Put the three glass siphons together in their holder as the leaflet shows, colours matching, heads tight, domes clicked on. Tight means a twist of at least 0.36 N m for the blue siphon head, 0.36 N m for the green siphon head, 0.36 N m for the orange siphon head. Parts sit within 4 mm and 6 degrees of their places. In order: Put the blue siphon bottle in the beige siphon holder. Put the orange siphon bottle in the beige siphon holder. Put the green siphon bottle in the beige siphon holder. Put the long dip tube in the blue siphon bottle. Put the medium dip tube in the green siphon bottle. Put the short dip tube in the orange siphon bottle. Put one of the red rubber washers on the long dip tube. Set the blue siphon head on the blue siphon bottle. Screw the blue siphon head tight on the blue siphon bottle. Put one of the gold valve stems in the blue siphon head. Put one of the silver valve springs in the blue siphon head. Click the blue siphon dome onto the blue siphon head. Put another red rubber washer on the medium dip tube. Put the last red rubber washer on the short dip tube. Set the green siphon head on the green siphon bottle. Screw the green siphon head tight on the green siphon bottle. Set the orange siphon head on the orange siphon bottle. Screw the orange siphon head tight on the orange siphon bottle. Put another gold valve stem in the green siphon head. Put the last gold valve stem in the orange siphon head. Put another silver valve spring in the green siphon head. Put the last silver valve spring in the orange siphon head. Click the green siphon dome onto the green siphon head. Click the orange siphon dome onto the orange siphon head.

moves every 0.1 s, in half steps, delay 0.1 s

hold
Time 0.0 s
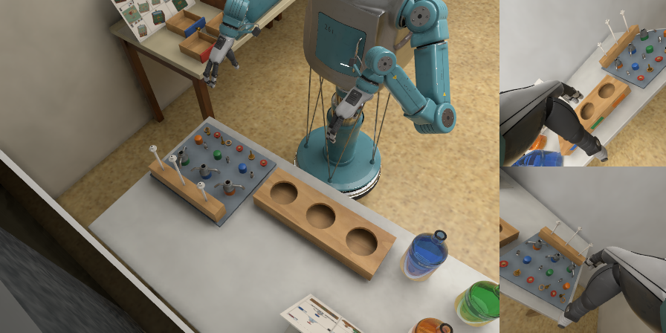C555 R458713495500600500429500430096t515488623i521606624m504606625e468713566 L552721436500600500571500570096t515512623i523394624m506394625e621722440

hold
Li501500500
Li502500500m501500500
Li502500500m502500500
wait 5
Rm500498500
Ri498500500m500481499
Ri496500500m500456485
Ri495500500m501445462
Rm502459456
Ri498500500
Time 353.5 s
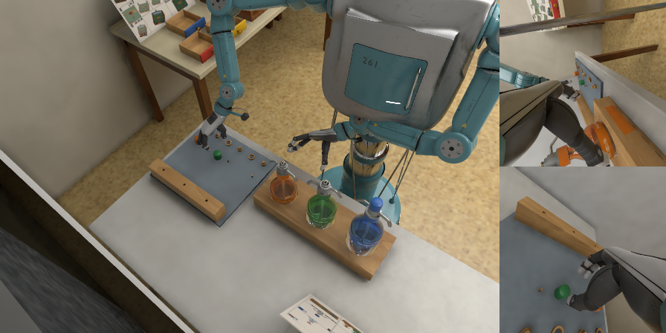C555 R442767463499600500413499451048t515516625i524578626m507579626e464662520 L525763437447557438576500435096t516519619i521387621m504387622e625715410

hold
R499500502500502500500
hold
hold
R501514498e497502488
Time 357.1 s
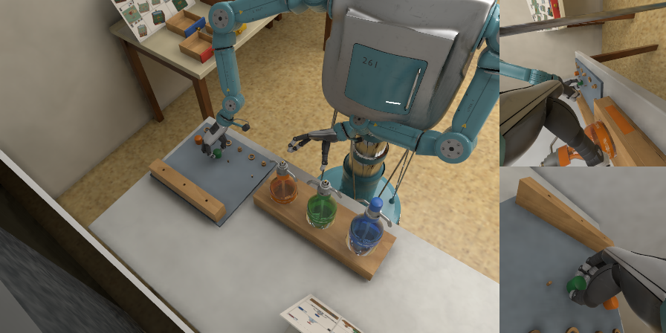C555 R442777463498600499413498451025t515526624i524565626m506565625e464667515 L525763437447557438576500435096t516519619i521387621m504387622e625715410

R527410470498492499500t501513497i499491497
R539412459498490499500t502515496i498490497m500495498
R548418451501486498500t502516496i498489497m500494498
R553424444501486498500t502517496
R557430442500486500500
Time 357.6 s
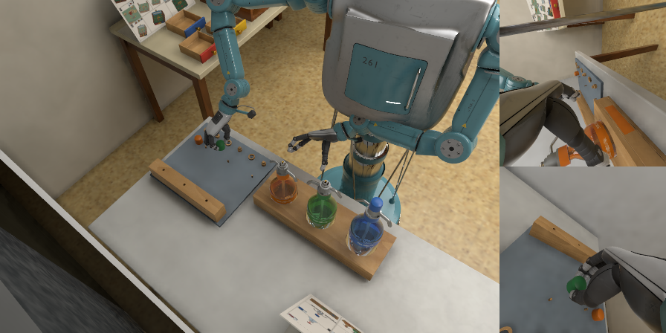C555 R453752451499600499418498442024t515526624i524565626m506565625e464657521 L525763437447557438576500435096t516519619i521387621m504387622e625715410

R561432440500484500500
R563436440500484500500e492494474
R566440436500484500500
R568444436500484500500
R570446437500482500500
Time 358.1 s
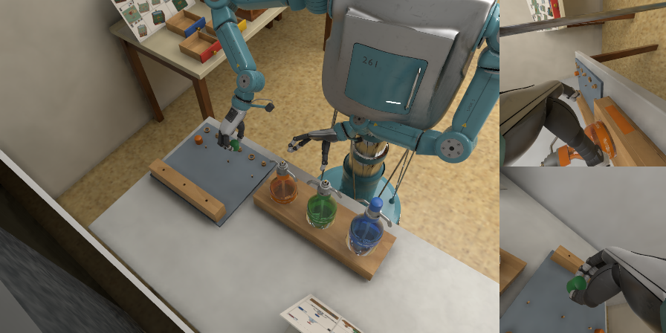C555 R470735435498600499427498431024t515526624i524565626m506565625e462657514 L525763437447557438576500435096t516519619i521387621m504387622e625715411

R570448437500482500500
R573450437500482500500e490506431
R576452436500482500500e493504421
R576454436500482500500e498502414
R577458437501484498500e501498410
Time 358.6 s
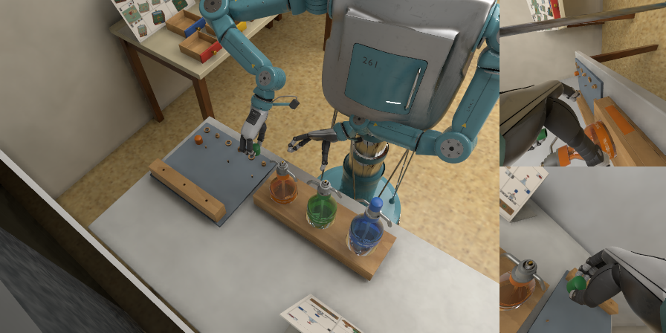C555 R487723421498600498438497421024t515526624i524565626m506565625e460658496 L525763437447557438576500435096t516519619i521387621m504387622e625715410

R580458437500484497500
R582460438500484500500
R582464438500484500500
R583466439500486500500
R585468440498486499500e539492402
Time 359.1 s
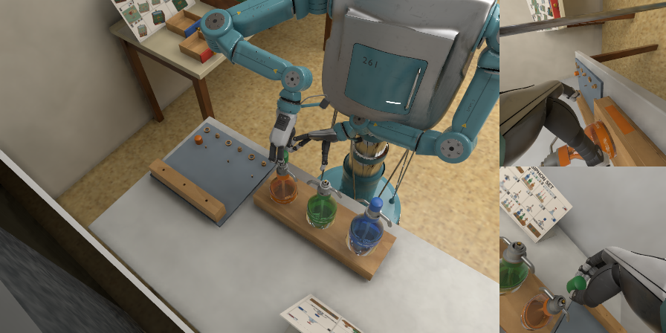C555 R509713405499600498450498413024t515526624i524565626m506565625e465659470 L525763437447557438576500435096t516519619i521387621m504387622e625715410

R587472442498488499500e544490406
R584476445500490500500e550494410
R576484453500492500500e549498425
R560494465497494500500
R537504480498496499500
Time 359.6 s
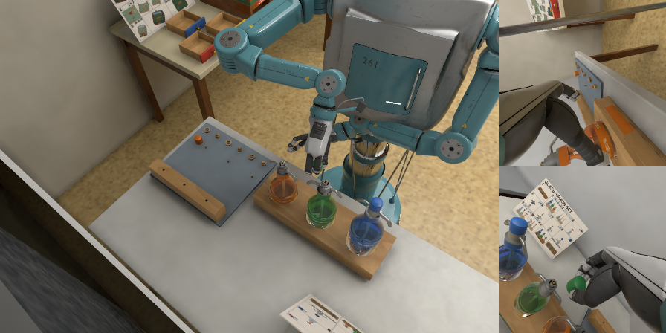C555 R531707390499600498459497409024t515526624i524565626m506565625e477657449 L525763437447557438576500435096t516519619i521387621m504387622e625715410

R516512492
R505510496500498500500
hold
hold
hold
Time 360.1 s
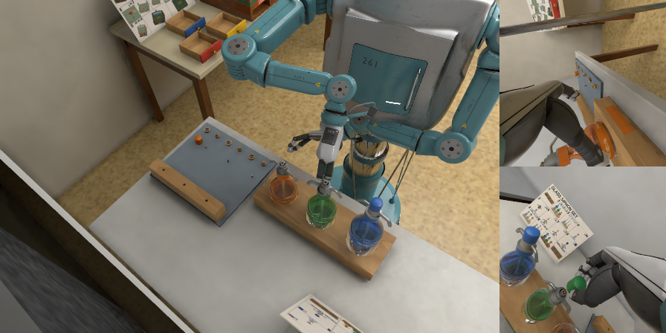C555 R534709389499600498460498408024t515526624i524565626m506565625e479659448 L525763437447557438576500435096t516519619i521387621m504387622e625715410

R499514502
R499528502
R500534500
R500532500
R500530500
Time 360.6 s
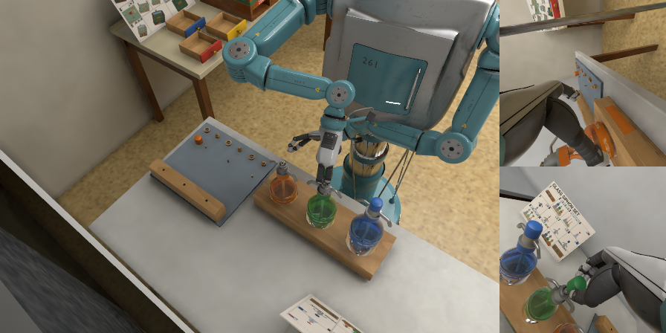C555 R534715389499600498460498408024t515526624i524565626m506565625e480662448 L525763437447557438576500435096t516519619i521387621m504387622e625715410

R500526500
R500524500
R500522500e503504500
R500516500
R500510500
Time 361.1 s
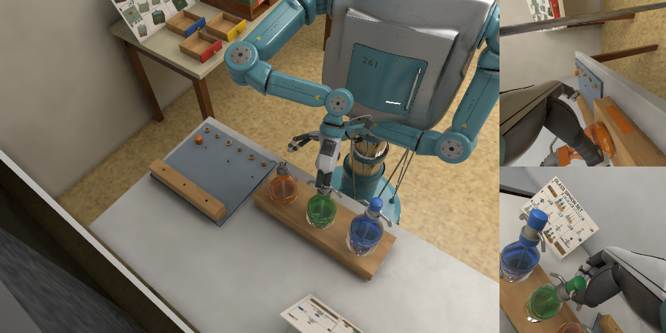C555 R534721389499600498460497408024t515526624i524565626m506565625e480665449 L525763437447557438576500435096t516519619i521387621m504387622e625715410

R500510500
R500510500
hold
hold
hold
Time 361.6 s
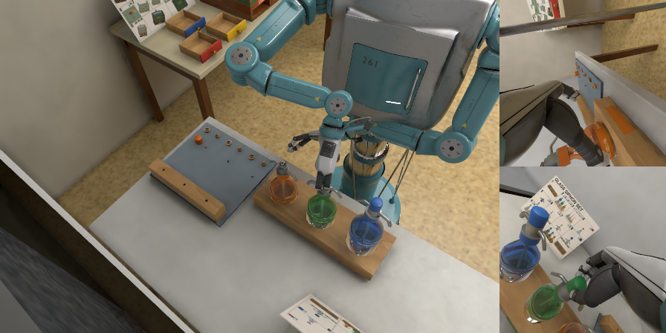C555 R534722389499600497460497408024t515526624i524565626m506565625e480665449 L525763437447557438576500435096t516519619i521387621m504387622e625715410

R500502500
R500498500
hold
R502498501
hold
Rt503517495i498488496
R500498500
Rt502509498i499494498m500497499
Rt499500500i501500500m500500501
Rt500499500i500501500m500501500
Rt500499500i500502500m500502500
Rt500498500i499502500m500502499
Rt500498500i500502500m500503500
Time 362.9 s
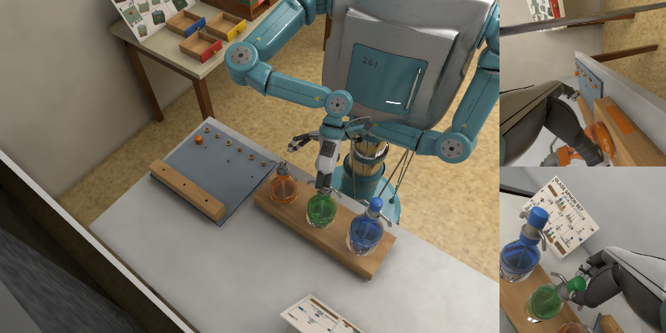C555 R534722389499600498460497408029t515524625i524568626m506567626e480665449 L525763437447557438576500435096t516519619i521387621m504387622e625715410

Rt500493500i500509500m500508500
Rt500494500
Rt500496500i500505500
Rt500499500
hold
Ri500500499
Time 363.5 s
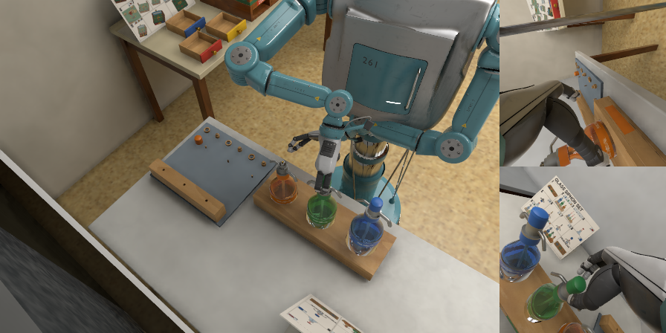C555 R534722389499600498460497408043t515518625i524575625m506575626e480665449 L525763437447557438576500435096t516519619i521387621m504387622e625715410

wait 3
R500484500
R500466500t500498500i500502501m500503500
R497460500500502500500i500503501
R493468507i500502500
R474482518500504500500
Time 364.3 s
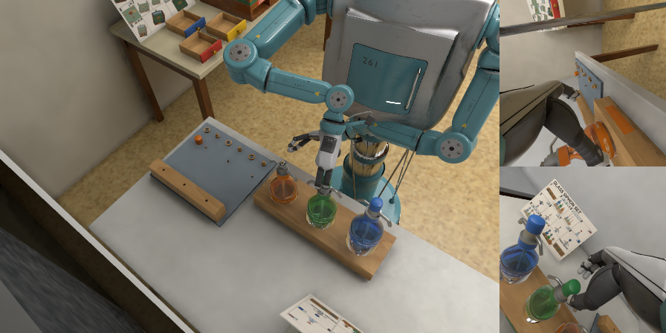C555 R533715390499600498459498409047t515516625i524578626m507578626e479662449 L525763437447557438576500435096t516519619i521387621m504387622e625715410

R454496533500508500500e466490540
R433512548500512500500e457496560
R422520557500514500500e452500576
R417526563502518501500e453504585
R416528565502520501500e460504590
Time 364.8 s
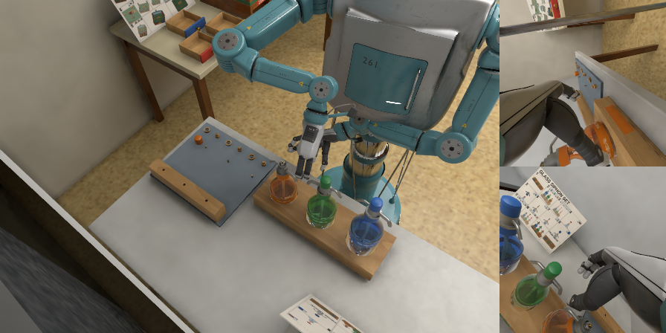C555 R516717402499600498450497414047t515516625i524578625m507578626e468661465 L525763437447557438576500435096t516519619i521387621m504387622e625715410

R418532566500522500500e466504591
R418532566500522500500e473500592
R420534566500524500500
R420534566503524500500
R420534566503526500500
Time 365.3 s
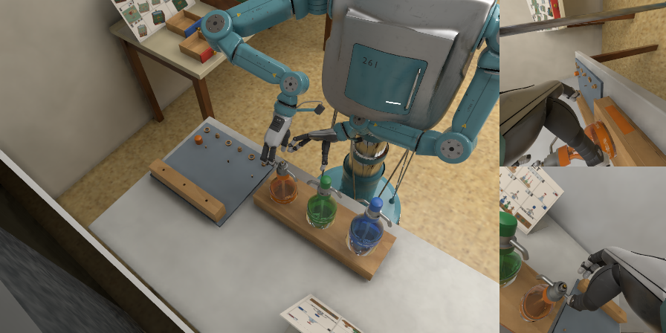C555 R496725417499600498435497424047t515516625i524578625m507578626e461662490 L525763437447557438576500435096t516519619i521387621m504387622e625715410

R419534567500526500500
R421536569499526502500
R421536569500526500500e504484572
R422536567500526500500e506480564
R422536567500526500500
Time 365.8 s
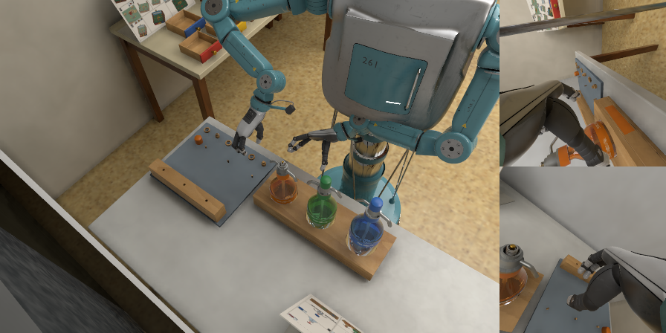C555 R473735437499600498417498444047t515516625i524578625m507578626e461659510 L525763437447557438576500435096t516519619i521387621m504387622e625715410

R424538568502526501500
R424538568502526501500
R424538568500524500500
R425538569500524500500
R427540571500522500500
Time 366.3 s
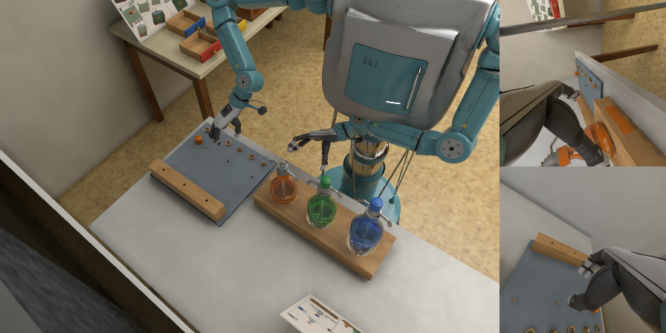C555 R455744453498600499408498462047t515516625i524578625m507578626e464655522 L525763437447557438576500435096t516519619i521387621m504387622e625715410

R425540569500522500500
R425542569500520500500
R428542569500518500500
R428544569502518501500
R429544567502516501500
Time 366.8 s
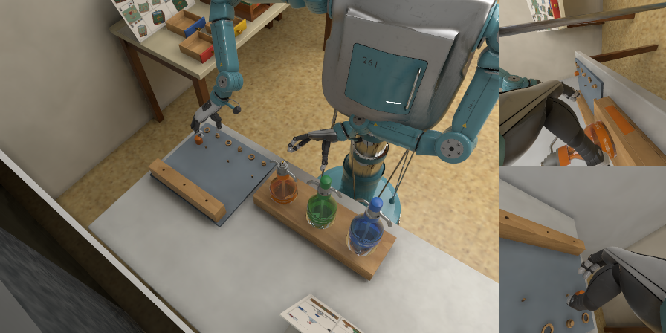C555 R435755471499600500402499480047t515516625i524578625m507578626e465655526 L525763437447557438576500435096t516519619i521387621m504387622e625715410

R438546562500512500500
R448544551499510502500
R468538531
R484528515500504500500
R496516505
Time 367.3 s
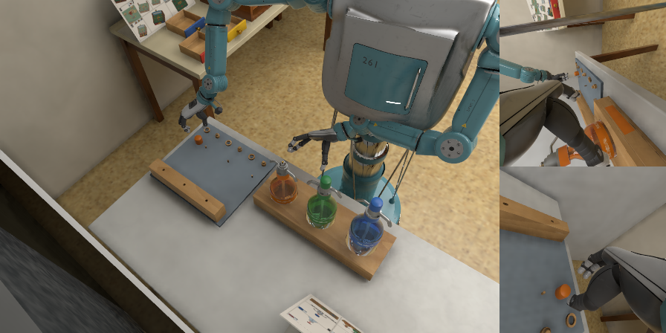C555 R422767483498600500401498488047t515516625i524578625m507578626e465659523 L525763437447557438576500435096t516519619i521387621m504387622e625715410

R499506502
hold
hold
R500514500e496506485
R500528497
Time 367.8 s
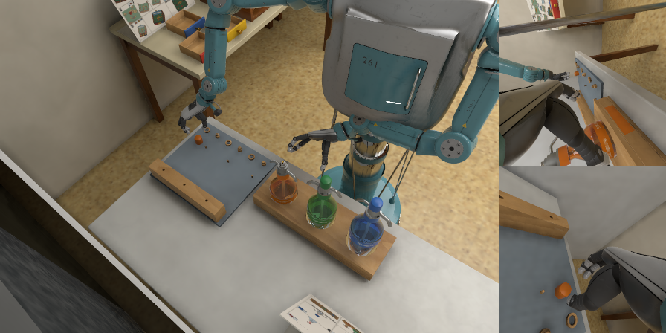C555 R422769484499600500401499489047t515516625i524578625m507578626e465660522 L525763437447557438576500435096t516519619i521387621m504387622e625715410

R496538495500498503500
R500544497
R500542500
R500536500
R500528500
